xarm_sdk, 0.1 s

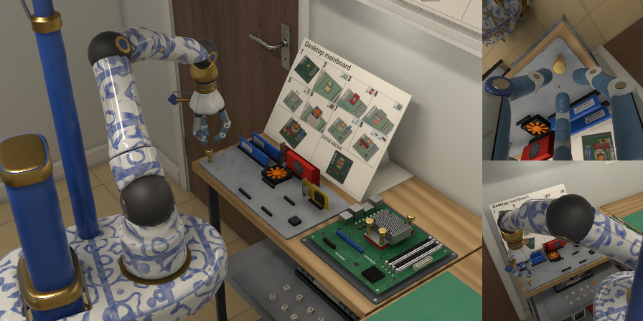R 325 413 88, 0 -1 -100, 83 56 0, 28, tips 0 -22 147, 19 11 147, -19 11 147. Base. Camera -156 -1246 1212, 27 77 -57, 94 -35 -4
arm.set_servo_cartesian([324.9, 413.0, 88.3, 180.0, 0.4, 124.1])
arm.set_gripper_position(165)
arm.move_thumb(0.0, -22.1, 146.7)
arm.move_index(18.6, 10.9, 146.9)
arm.move_middle(-18.9, 10.9, 146.7)
base.move(0.0, 0.0, 0.0)

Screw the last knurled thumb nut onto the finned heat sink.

arm.set_servo_cartesian([325.4, 413.1, 85.3, 179.9, 0.2, 124.1])
arm.set_gripper_position(169)
arm.move_thumb(0.0, -22.4, 146.6)
arm.move_index(18.7, 11.0, 146.9)
arm.move_middle(-19.4, 11.1, 146.6)
